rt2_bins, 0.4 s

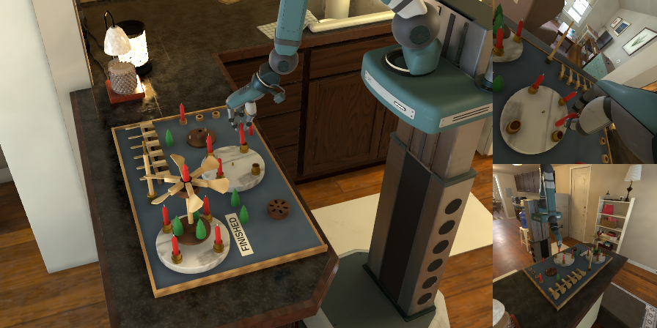R 450 -186 1059, 0 -1 -100, 89 -45 0, 1, tips 15 35 124, 18 57 126, 6 45 64. Base. Camera 955 994 2008, -31 -70 -65, -91 41 -1

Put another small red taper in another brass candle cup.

0 121 178 121 128 128 154 255 129 129 127 128 128 128 128 128 128 128 128 128
